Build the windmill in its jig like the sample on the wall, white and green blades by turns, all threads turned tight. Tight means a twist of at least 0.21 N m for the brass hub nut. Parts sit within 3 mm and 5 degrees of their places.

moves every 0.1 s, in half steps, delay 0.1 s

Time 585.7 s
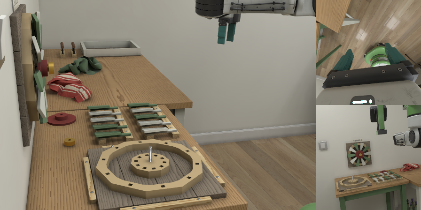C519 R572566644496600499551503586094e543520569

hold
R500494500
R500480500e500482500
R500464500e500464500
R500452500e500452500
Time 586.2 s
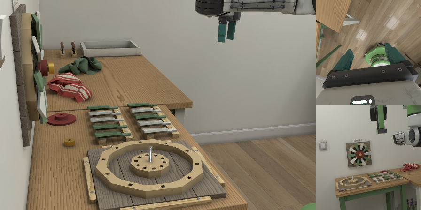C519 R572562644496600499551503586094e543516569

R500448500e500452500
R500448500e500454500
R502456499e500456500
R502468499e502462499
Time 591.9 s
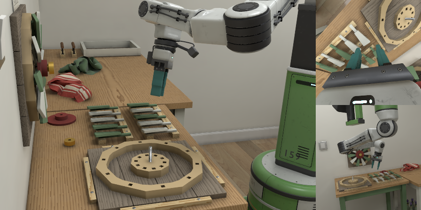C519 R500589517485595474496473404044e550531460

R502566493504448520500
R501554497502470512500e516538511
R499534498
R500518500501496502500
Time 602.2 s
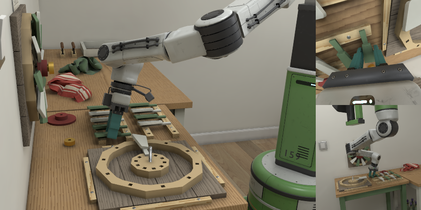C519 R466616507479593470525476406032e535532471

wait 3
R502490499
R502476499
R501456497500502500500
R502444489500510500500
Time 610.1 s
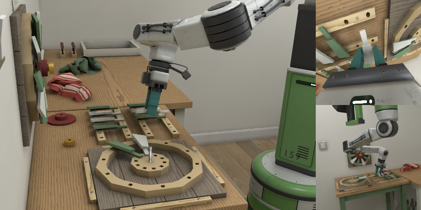C519 R493601518481594472519476405031e542521462

R458482375500516500500e566454450
R457488373498516501500e559462461
R457496371498516501500e553474469
R457504373500518500500e549486475
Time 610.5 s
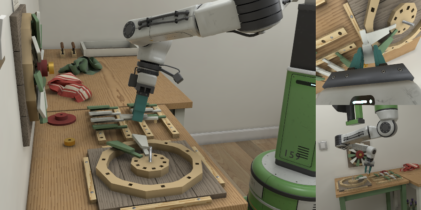C519 R483598491478594474508475403031e555513453

R460512381501516502500e539496483
R464522392501514502500
R474534422498510501500
R484538453498508501500
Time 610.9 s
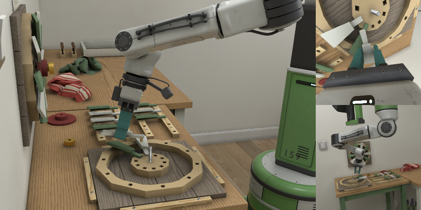C519 R475601466475594477497476403031e560515451

R492530482
R499518496
hold
hold
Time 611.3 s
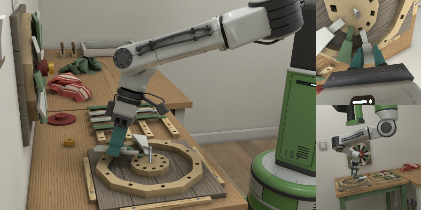C519 R474607462475594477495475403031e560518451

hold
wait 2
R498504501
R498508501
R501512502
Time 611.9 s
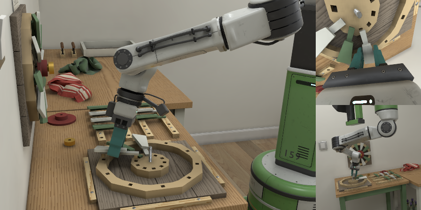C519 R474608462475594477495475403031e560518452

R501512502
R500514500
R500514500
R500512500e496500501
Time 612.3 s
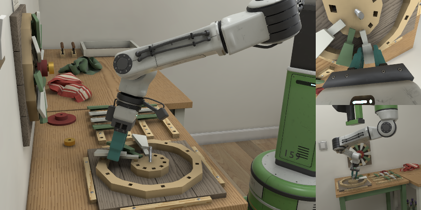C519 R474611462475594477495475403031e560520452

R500508500
hold
R500502500502500499500
hold
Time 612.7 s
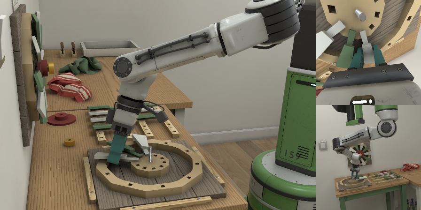C519 R474612462474594477495475403031e559520452

hold
R500502500500500500510
R500502500500500500509
hold
hold
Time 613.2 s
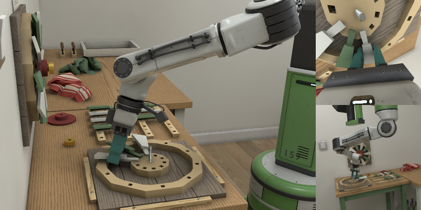C519 R474612462474594478495476403031e559520452

hold
hold
hold
R501488502
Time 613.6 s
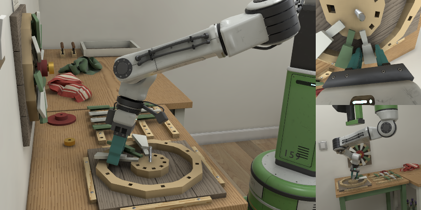C519 R473612462474594478495476403040e559520452

R501472502499502498500
R498452507497510497500
R498442518492524494500
R492444539485548488500e475446502
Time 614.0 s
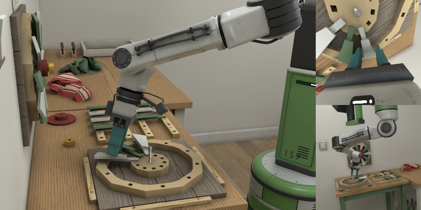C519 R473603464475594478486474405040e559515451

R489456554479568482504e458446512
R488470563478578478500e449454519
R488480565477582476500e450458521
R486484566475584477500e446462527
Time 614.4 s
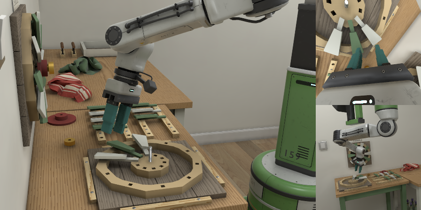C519 R471596477476594476435466432040e550504455

R486486566475584477500
R488492565477584476500
R488496565477584476500e447476537
R486500566477584476500e441474545
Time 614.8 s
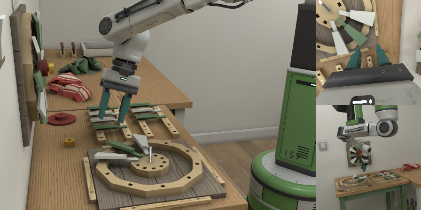C519 R468594491477594474404474490044e538498462

R487502568478584474500e444480546
R488504565478584474500e448484547
R488506565478584474500
R486514566478584474500
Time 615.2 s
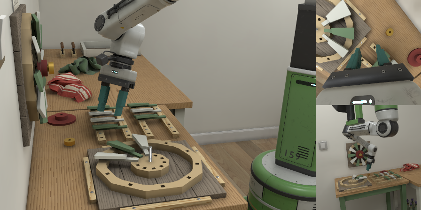C519 R465595505478594473415495552044e526495472

R486516564478582474500e453500554
R488524563479580475500e452508558
R489530556482574477500e459512554
R493540542488554483500
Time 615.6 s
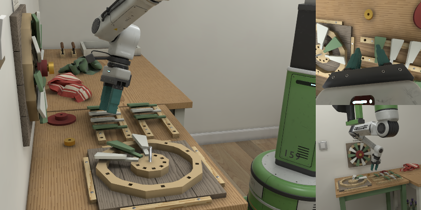C519 R463601518479593471459519589044e517496484

R494540527492534490500
R498530513496516495500
R499516503
R500506500500500500500
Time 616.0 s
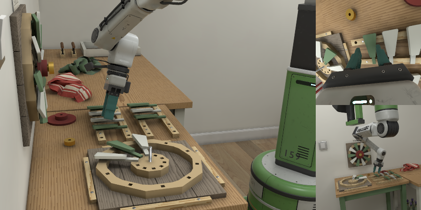C519 R462607522480593470475524594044e514501488

hold
hold
R500500500500500500500
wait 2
R502508499
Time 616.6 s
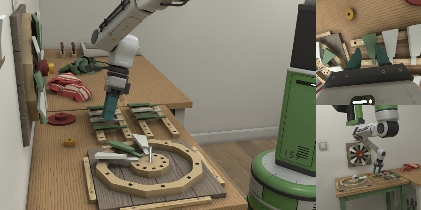C519 R462608522480593470475524594044e514501488

R504518499
R504532501
R503538501500500500466
R500530500
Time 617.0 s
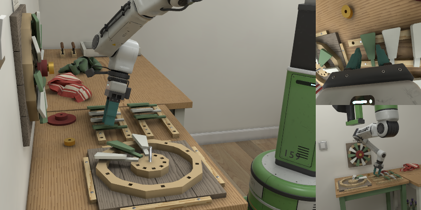C519 R462614522480593470475524594044e513506489

R500516500e496508508
R500508500
R500502500
hold
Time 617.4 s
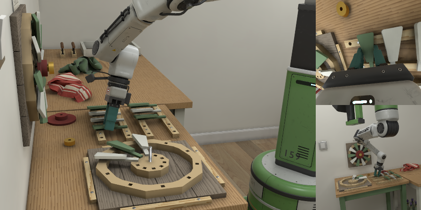C519 R462616522480593470475524594032e513507490

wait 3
R500490500
R502474499
R502452493
R506442479500498500500
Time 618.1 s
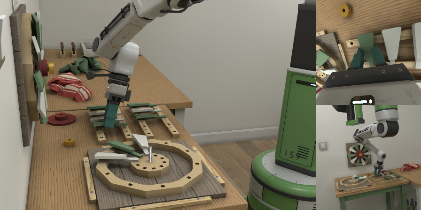C519 R462611521479593470475524594032e514503488

R511442446500494500500e526452459
R519452411500488500500e542450444
R524464384500484500500e555458433
R527474373500484500500e563472430
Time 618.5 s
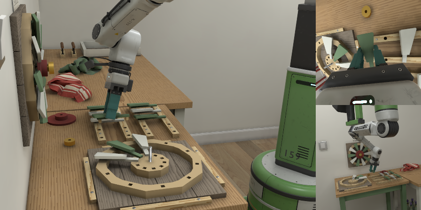C519 R465601507481593469469524592032e519495481

R529484368499484498500e566482433
R529490366500484500500e566488440
R529496366500484500500e574512437
R529504368500484500500e575526441
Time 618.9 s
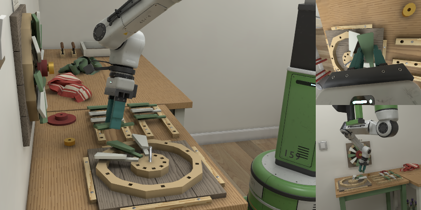C519 R472598475486593467457524587032e537492463

R527514373500484500500e559526457
R524524384498486501500e545526470
R519534418498490501500e530532482
R512538449498494501500e510530492
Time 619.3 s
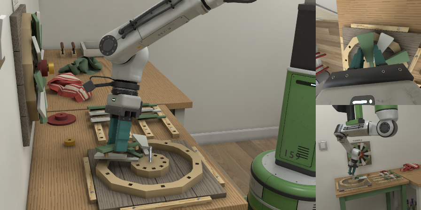C519 R477602453489593466449524582032e546496457

R505528477500496500500
R500516494
hold
hold
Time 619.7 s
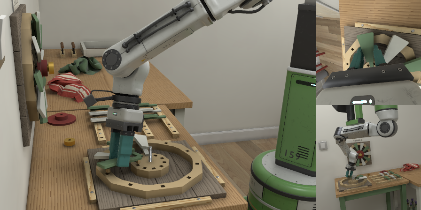C519 R478607449490593466447524581032e548502456

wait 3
R501500502500502500500
R499500503
R499506503498502501500
R498510501e502516499
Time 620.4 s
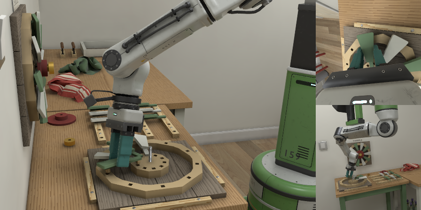C519 R478607449490593465448524582032e547502456

R500514500e508522497
R502516499e508524497
R500514500e508520497
R501510502e504512499
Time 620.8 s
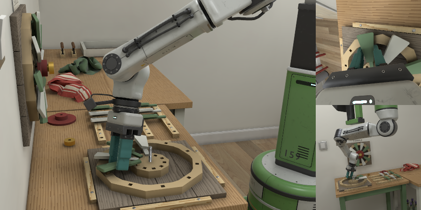C519 R478611449489593465448525582032e549507455

hold
hold
R500500500500500500510
R500500500500500500509
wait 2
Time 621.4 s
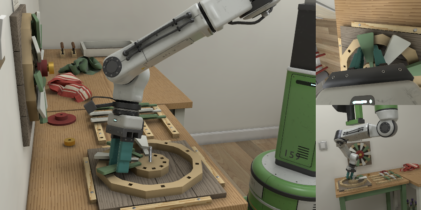C519 R478611449489593465448525582032e549507455

hold
hold
R501494502
R501482502
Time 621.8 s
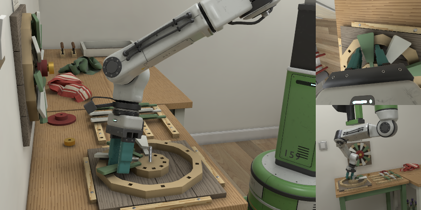C519 R478611449489593465448525582041e549507455

R499464504
R499446509
R494438532502504499500
R484436565502508499500e482450510
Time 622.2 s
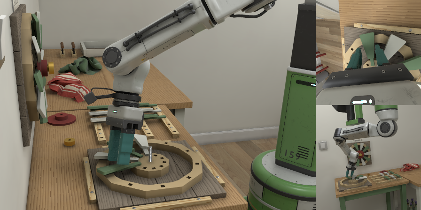C519 R477603451489593465448525582041e550500454

R478446592500510500503e468456519
R476458609500510500500e458468527
R474472616500510500500e450478534
R474482623500512500500e442492541
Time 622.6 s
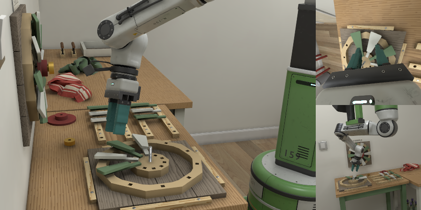C519 R473592471486593466454524586043e541493460

R472490623500512500500e439498546
R472496623502512499500e434506554
R474502623502512499500e435510558
R474510623500512500500e435516564
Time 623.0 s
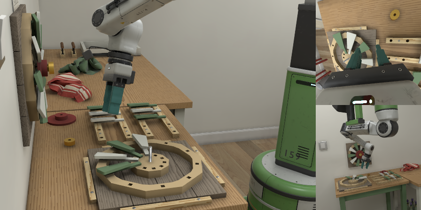C519 R467590497483593468462524589044e528493471

R473518621500512500500e435524570
R473524619500512500500
R476534609500512500500
R478548598500510500500
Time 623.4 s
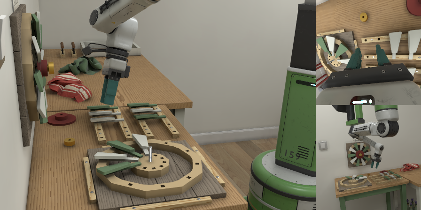C519 R461595523481593469470524592044e515500486

R484552573500508500500
R491548541e480534541
R498538518
R500522506
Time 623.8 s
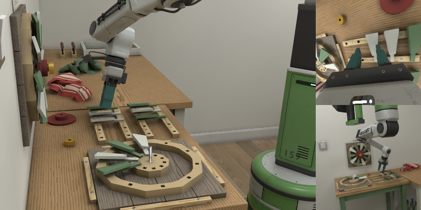C519 R458605536480593470475524594044e510508496

R500510500
hold
hold
hold
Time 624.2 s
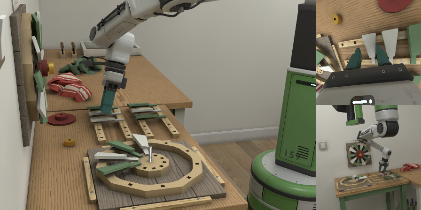C519 R458607536480593470475524594044e510509496

R500508500
R499520498
R501534497
R502538499501502502466
R500530500
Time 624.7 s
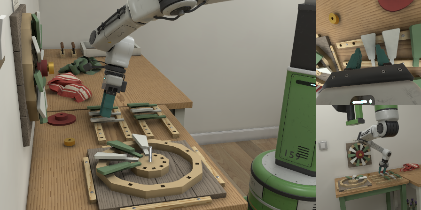C519 R458613536480593470475524594044e510513497

R500516500
R500508500
hold
hold
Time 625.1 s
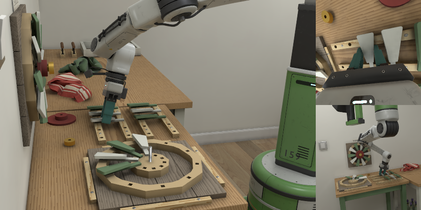C519 R458616536479593471475524594032e510515497

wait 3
R500488500
R502472499e496476499
R502450493500498500500
R507436483499494498500
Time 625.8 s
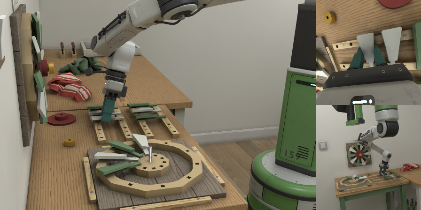C519 R458612536478593471475524594032e510510496

R517432450499484498500
R526438415500476500500
R534450389500470500500e548456423
R539462377500466500500
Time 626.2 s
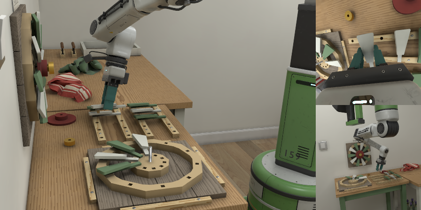C519 R462599523483593468463524590032e517500483

R541472372500464500500e560468427
R543480370499462498500
R543486371499462498500
R543492370500464500500e565490442
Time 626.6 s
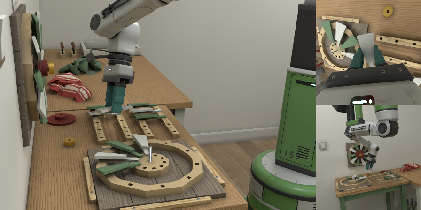C519 R471593495492593465440524577032e531496468

R543500370500464500500e563496449
R541504372500464500500e557500457
R541510372498464501500
R541516372498464501500
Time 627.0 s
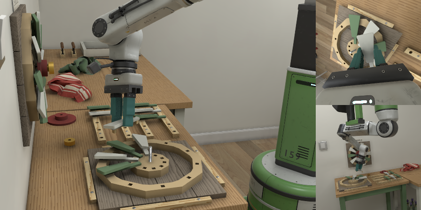C519 R480593467502593464422524558032e544495458

R538532382500466500500
R534542396500470500500e530536483
R524548427498480501500e513538494
R512546460498488501500e501534502
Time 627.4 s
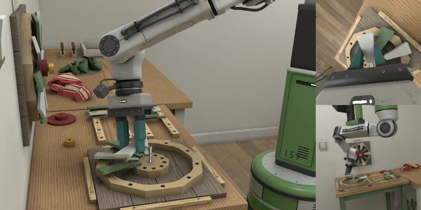C519 R488601443511593465411524538032e551503454

R506534485
R501518496
R499508503
R499502503
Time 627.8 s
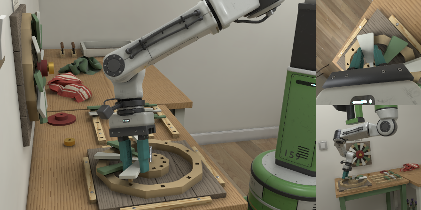C519 R489607440512593465409524535032e551507454

hold
hold
hold
R501498502502502499500
R501500502
